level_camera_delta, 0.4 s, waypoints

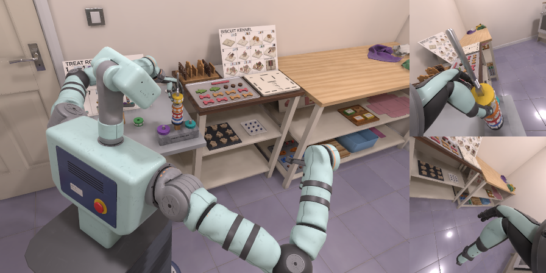R 396 675 600, 0 100 0, 53 0 85, 81, tips 13 -10 103, 18 89 104, 3 90 105. L -76 697 1077, 33 90 -28, -68 1 -73, 32, tips 13 -8 104, 12 -68 106, 5 -37 55. Base. Camera 942, 5 65 75, 100 -8 0

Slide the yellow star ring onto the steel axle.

R499500500500500500500t500500500i500500500 L500518500500500500484t500492500i501508499m500499498 B500500500
